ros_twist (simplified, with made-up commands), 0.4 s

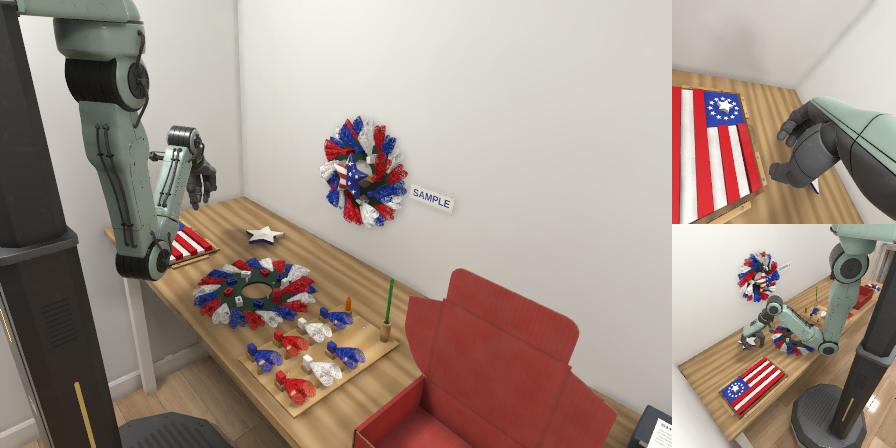R 389 249 974, 1 0 -100, 77 64 1, 40, tips 19 26 148, 31 86 150, 8 86 149, -13 48 79. Camera -251 -872 1479, 70 59 -41, 66 -75 6

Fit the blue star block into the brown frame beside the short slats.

twist: {linear: {x: 0.000, y: -0.003, z: 0.004}, angular: {x: 0.00, y: 0.00, z: 0.00}}
gripper: {position: 0.040}
thumb: {thumb_x: 0.000, thumb_y: 0.000, thumb_z: 0.000}
index: {index_x: 0.000, index_y: 0.000, index_z: 0.000}
middle: {middle_x: 0.000, middle_y: 0.000, middle_z: 0.000}
ring: {ring_x: 0.000, ring_y: 0.000, ring_z: 0.000}
